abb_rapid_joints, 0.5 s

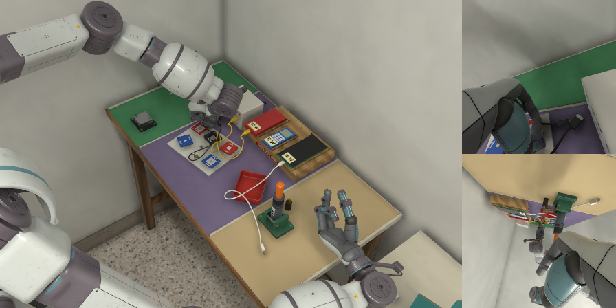R joints 41 30 -1 56 -53 96 -69, 748 -357 253, 32 64 69, -17 76 -63, 12, tips 21 35 153, 23 81 155, 9 55 93. L joints 92 22 -121 66 -103 93 -16, 744 269 22, 6 11 -99, 37 -92 -8, 0, tips 24 -48 133, 28 -65 136, 9 -55 79. Torso joints 552. Base. Camera 87 -815 1234, 40 55 -74, 82 -58 1
T_ROB_R: MoveAbsJ [40.6,30.3,-1.4,55.8,-53.2,96.5,-68.7], vmax, fine, tool0;
T_ROB_R: g_MoveTo 12.4;
T_ROB_R: Set_thumb [21.2,35.1,152.9];
T_ROB_R: Set_index [23.0,81.3,154.5];
T_ROB_R: Set_middle [9.0,54.5,92.6];
T_ROB_L: MoveAbsJ [92.2,21.8,-120.7,66.1,-103.1,93.5,-16.4], vmax, fine, tool0;
T_ROB_L: g_MoveTo 0.0;
T_ROB_L: Set_thumb [23.8,-48.4,133.4];
T_ROB_L: Set_index [27.7,-64.8,135.9];
T_ROB_L: Set_middle [8.8,-55.4,79.0];
Set_torso [551.5];
Set_base [0.0,0.0,0.0];

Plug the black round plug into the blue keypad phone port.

T_ROB_R: g_MoveTo 12.5;
T_ROB_R: Set_thumb [21.3,35.0,152.9];
T_ROB_R: Set_index [22.9,81.9,154.6];
T_ROB_R: Set_middle [8.9,54.5,92.3];
T_ROB_L: g_MoveTo 5.7;
T_ROB_L: Set_thumb [23.9,-39.4,133.0];
T_ROB_L: Set_index [25.7,-77.2,135.5];
T_ROB_L: Set_middle [8.8,-54.0,92.0];
Set_base [0.1,-0.1,0.0];
